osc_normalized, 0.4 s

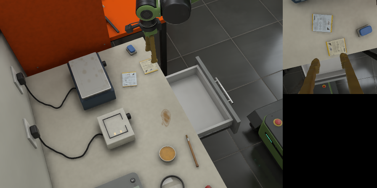R 856 -338 874, -1 1 -100, -4 -100 -1, 53. Camera 1168 536 1982, -15 -53 -83, -93 37 -7

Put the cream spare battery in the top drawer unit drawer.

[0.099, -0.199, -0.063, -0.005, -0.007, -0.014, -0.04]
